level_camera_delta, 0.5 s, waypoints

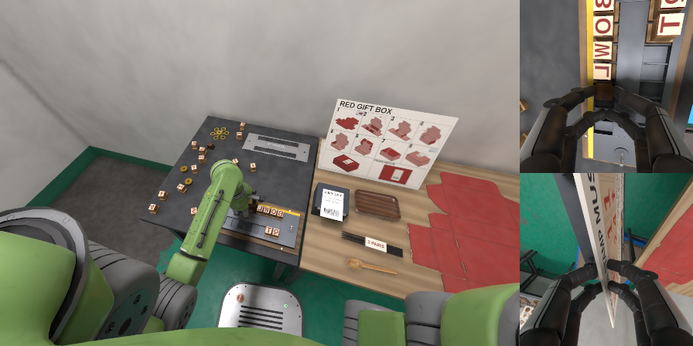R 656 429 -214, 34 93 -15, 0 16 99, 0, tips 19 -7 146, 18 7 146, -18 7 146, -18 -6 146. L -48 684 323, 17 98 10, -26 15 -95, 19, tips 19 13 146, 18 -21 147, -18 -5 142, -18 6 142. Base. Head 8 55. Camera 1546, 0 82 57, 100 0 0

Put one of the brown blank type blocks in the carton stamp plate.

R499498500499500500501t500525485i500464476m499465477r499537472 L504504504489501520486t500488495i500524490m500507497r500492497 B500500500
